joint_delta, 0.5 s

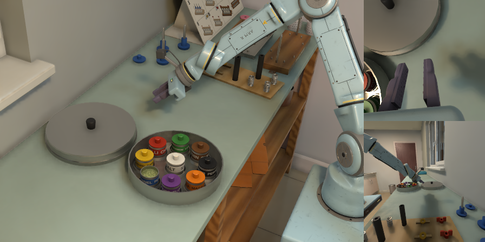R joints 46 43 54 111 68 -3 70, 657 8 102, 67 38 -64, 49 -87 0, 26. Torso joints 431. Camera 77 1107 920, 33 -73 -59, -89 -44 5

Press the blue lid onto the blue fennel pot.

R402506299348591528528500
